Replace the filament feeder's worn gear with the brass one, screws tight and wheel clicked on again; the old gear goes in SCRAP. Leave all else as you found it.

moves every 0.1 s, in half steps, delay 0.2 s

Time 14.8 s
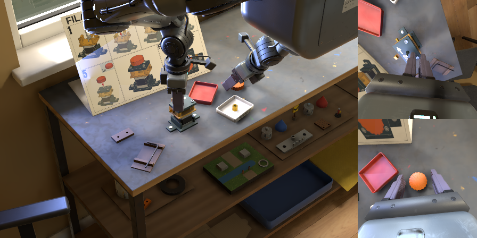C540 R539782623462582543575500566068e629680589 L495766572500600500491500400013e460656521

R506434494
R521428475499500497500e552474507
R535432457497500497500
R542440451495500496500
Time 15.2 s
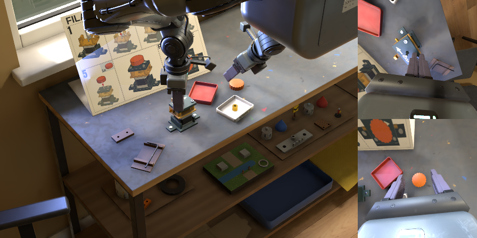C540 R540771621462582543575500566068e635676592 L495766572500600500491500400006e460656521

R538450456495500496500
R528466467
R515480480499498497500
R506490489
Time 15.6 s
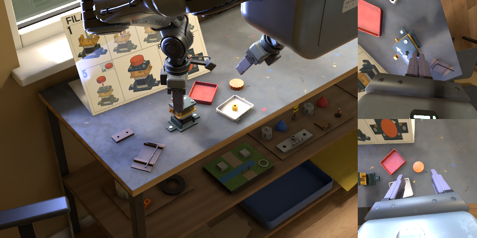C540 R548758611464584540575500566068e647670593 L495766572500600500491500400006e460656521

hold
hold
hold
L500502500500476500500
L500502500502448501500
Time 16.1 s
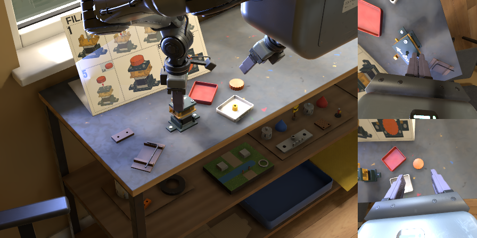C540 R550756609464585540574500567068e649668593 L495766572500600500491500400006e460656521

L502502501502420501500
L502502501500398500500
L502502501501388498500
L499502502501386498500
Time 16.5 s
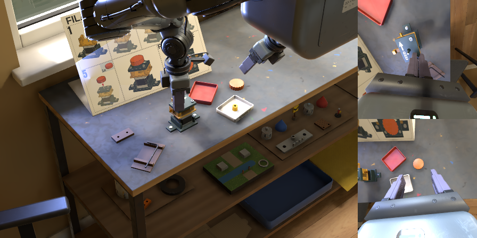C540 R550756609464585540574500567068e649668593 L495766572499600500527500404006e460659519

L499502502500386500500
L499502502500386500500
L499502502502386501500
L499502502502386501500
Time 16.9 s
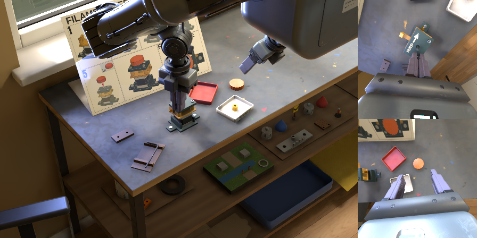C540 R550756609464585540574500567068e649668593 L496766572500600499590500457006e462666514

L499502502500386500500
L499502502500386500500
L499502502500386500500e525532475
L497502501500386500500
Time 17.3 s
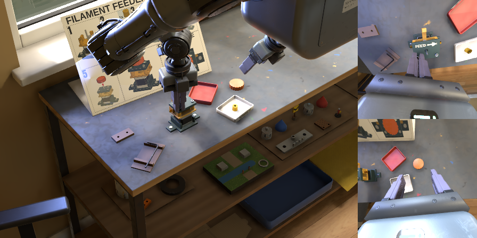C540 R550756609464585540574500567068e649668593 L496766572500600500592500540006e466672509

L497502501500386500500
L497502501500384500500
L497502501500384500500
L497502501500386500500
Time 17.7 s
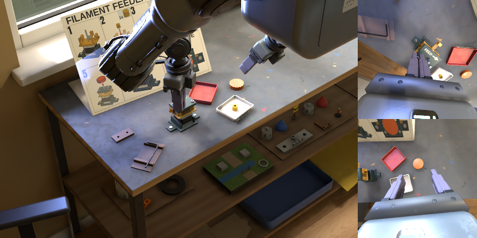C540 R550756609464585540574500567068e649668593 L496765572500600500529500596006e471679504

L497502501500386500500e542530474
L497502501499386502500
L497502501499386502500
L498502499500386500500
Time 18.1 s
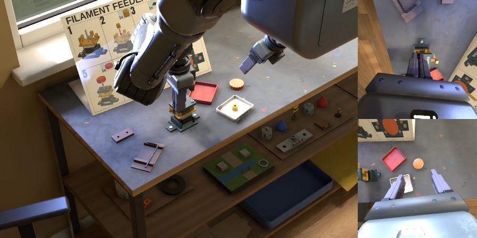C540 R550756609464585540574500567068e649668593 L496765572501600500446500584006e479685499

L498502499500386500500
L498502499500384500500
L498502499500386500500
L498502499500386500500
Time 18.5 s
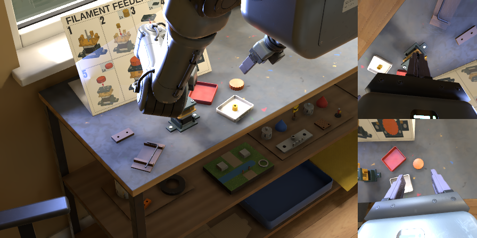C540 R550756609464585540574500567068e649668593 L496765572500600500401500513006e490690494

L498502499500386500500
L500502500501386498500
L500502500501384498500
L500502500500384500500
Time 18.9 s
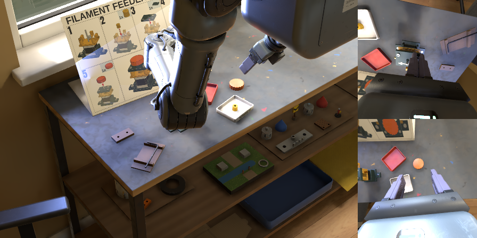C540 R550756609464585540574500567068e649668593 L496765572499600500425499433006e500694488

L500502500500386500500
L500502500502392501510
L500502500502422501507
L499502502501456498500
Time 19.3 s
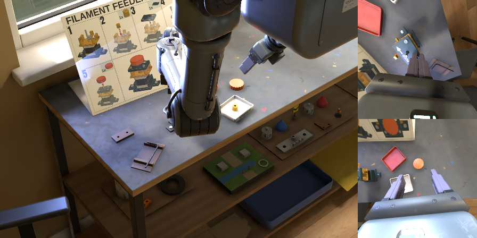C540 R550756609464585540574500567068e649668593 L496765572500600499503500400006e506695484

L499502502501480498500
hold
hold
hold
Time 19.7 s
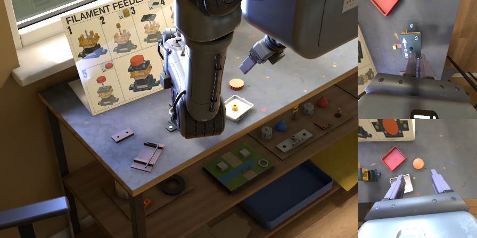C540 R550756609464585540574500567068e649668593 L496766572500600500541500409013e508695484

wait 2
L500500500500524500500
L500500500500552500500
L500500500500580500500
L500500500500600500500e476498509
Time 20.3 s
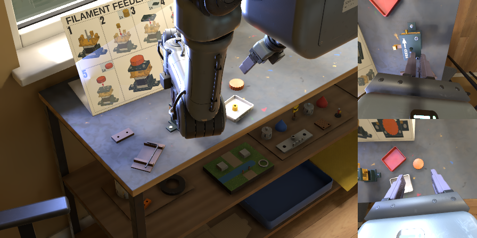C540 R550756609464585540574500567068e649668593 L496766572500600500535500406013e507695484

L500500500500610500500
L498500499500612500500
L500500500500612500500
L500500500500612500500
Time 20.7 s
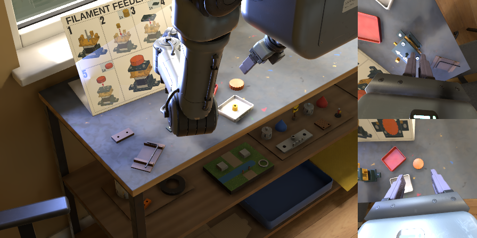C540 R549756609464585540574500567068e649668593 L496766572500600500464500407013e503695485

L497500501498612499500
L500500500498612499500e456484532
L502500501500610500500
L498500499500610500500
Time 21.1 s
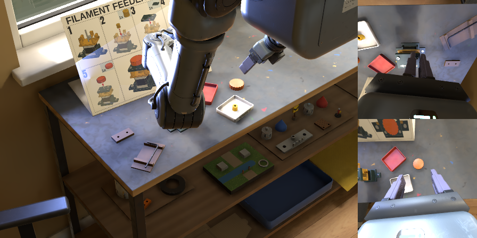C540 R550756609464585540574500567068e649668593 L495766572500600500406500467013e496693489

L500500500498610499500
L500500500498612499500
L500500500498612499500
L500500500498612499500
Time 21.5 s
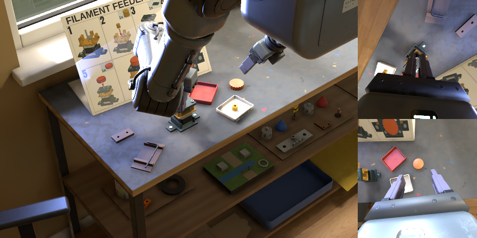C540 R550756609464585540574500567068e649668593 L496766572500600500413499550013e485688496

L500500500501612498500
L500500500501612498500
L498500499500612500500
L499498502500612500500
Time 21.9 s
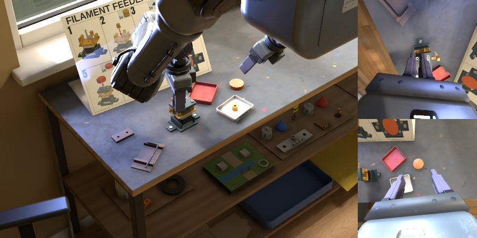C540 R550756609464585540574500567068e649668593 L496766572500600500482500598013e475682501

L500498500500610500500
L500500500500612500500
L502500501500612500500
L502500501500612500500
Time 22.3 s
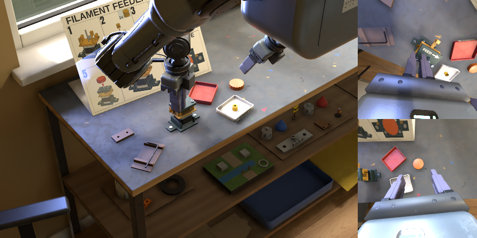C540 R550756609464585540574500567068e649668593 L495766572500600500563500578013e468676506

L500500500500612500500
L498500499500612500500
L500500500500612500500e489474520
L500500500498612499500
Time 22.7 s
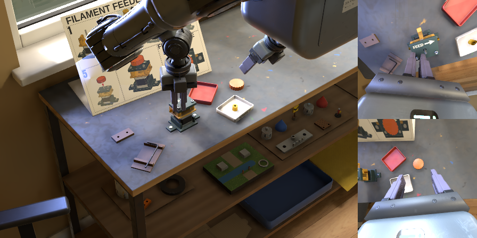C540 R550756609464585540574500567068e649668593 L496766572500600500600500503013e464669511

L502500501498612499500
L499498502500612500500
L500498500501612498500
L500500500501606498487
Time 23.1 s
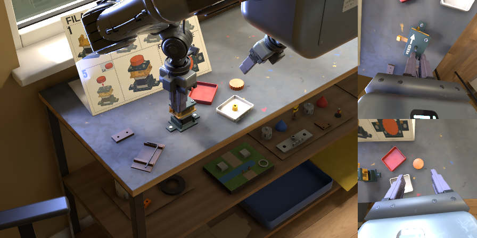C540 R550756609464585540574500567068e649668593 L496766572499600500567500426013e461662516

L500500500500576500500
L501500498500542500500
L501500498500518500500
hold
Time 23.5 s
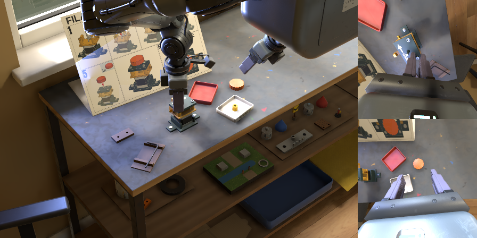C540 R550756609464585540574500567068e649668593 L495766572500600500499500400013e460656521

hold
L502500501500500500500
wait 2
L500500500500476500500
L502500501500448500500
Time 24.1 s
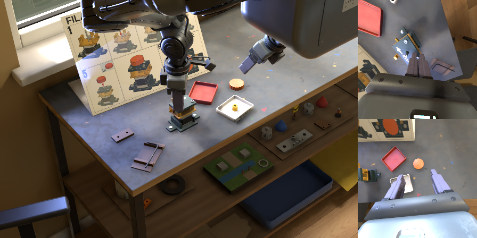C540 R549756609464585540574500567068e649668593 L495766572500600500491500400007e460655522

L502500501500420500500
L502500501500398500500e505536472
L502500501501388498500
L501500503501388498500
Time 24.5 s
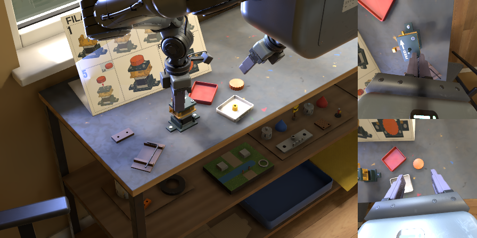C540 R549756609464585540574500567068e649668593 L495766572499600500537500407007e460658519

L501500503500388500500
L499500502500386500500
L499500502502386501500
L499500502502386501500
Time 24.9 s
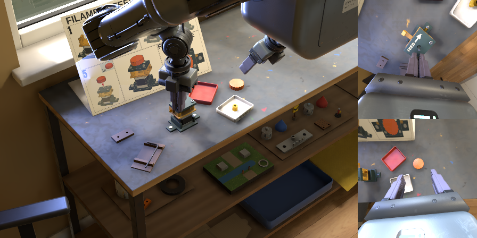C540 R550756609464585540574500567068e649668593 L496766572500600499594500467007e462666514

L499500504500388500500
L499500504500388500500
R499500502 L499500504502388501500
L497500503502388501500e526532473
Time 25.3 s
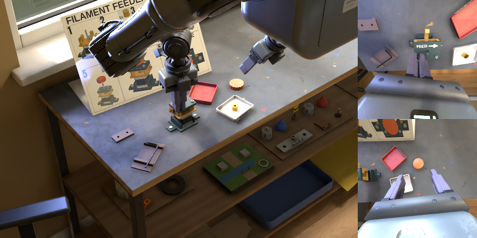C540 R550756609464585540574500567068e649668593 L496766572500600499586500550007e466672509

L497500501500386500500
L497500501500386500500
L497500501500388500500
L497500501499388502500
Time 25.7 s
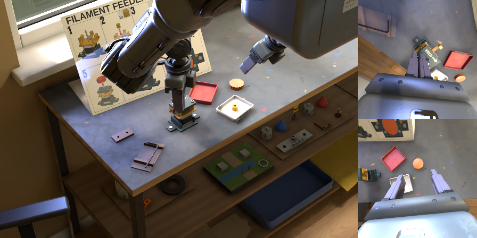C540 R550756609464585540574500567068e649668593 L496765572501600500517500599007e471679504

L497500501499388502500
L497500501500388500500
L498500499500388500500
L498500499500388500500e552528471
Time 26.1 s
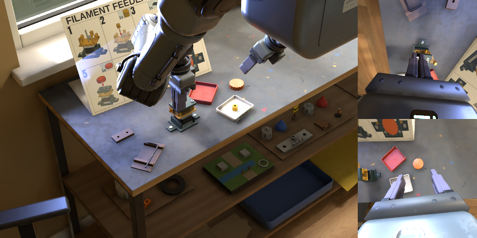C540 R550756609464585540574500567068e649668593 L496765572500600500436500577007e479684499

L498500499500388500500
L498500499500388500500
L498500499500388500500
L498500499500388500500
